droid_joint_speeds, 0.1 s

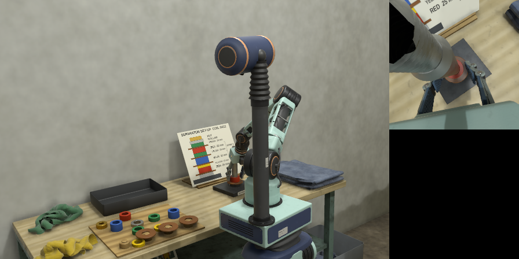R joints 76 53 49 102 106 -26 -141, 531 -374 941, 43 -18 -89, -39 -92 0, 65. Torso joints 424. Base. Camera -942 1148 1674, 74 -63 -22, -66 -75 -5

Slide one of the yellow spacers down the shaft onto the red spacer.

[0.14, -0.15, 0.12, 0.18, 0.08, -0.01, -0.06, 0.53, 0.001, 0.000, 0.000, 0.00]
